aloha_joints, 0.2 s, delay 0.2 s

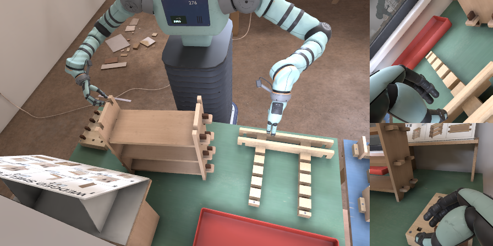R joints -9 54 12 103 121 -64 19, 395 -359 907, -1 76 -65, 100 3 2, 20, tips 13 23 105, 18 56 105, 3 56 106. L joints 13 65 -8 116 72 -80 53, 459 371 916, -1 0 -100, -100 4 1, 20, tips 13 -23 105, 18 -56 105, 4 -55 105. Torso joints 267. Base. Camera 991 298 1692, -53 -26 -81, -23 96 -15
[0.222, 1.136, -0.137, 2.020, 1.253, -1.396, 0.931, 0.25, 0.013, -0.023, 0.105, 0.018, -0.056, 0.105, 0.004, -0.055, 0.105, -0.149, 0.946, 0.201, 1.805, 2.115, -1.110, 0.328, 0.25, 0.013, 0.023, 0.105, 0.018, 0.056, 0.105, 0.003, 0.056, 0.106, 0.267, 0.000, 0.000, 0.000]

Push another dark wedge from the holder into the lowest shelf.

[0.224, 1.138, -0.136, 2.022, 1.256, -1.399, 0.933, 0.24, 0.013, -0.023, 0.104, 0.018, -0.056, 0.105, 0.004, -0.055, 0.105, -0.205, 0.956, 0.260, 1.791, 2.151, -1.111, 0.340, 0.26, 0.012, 0.023, 0.105, 0.018, 0.056, 0.105, 0.003, 0.056, 0.106, 0.265, 0.000, 0.000, 0.000]
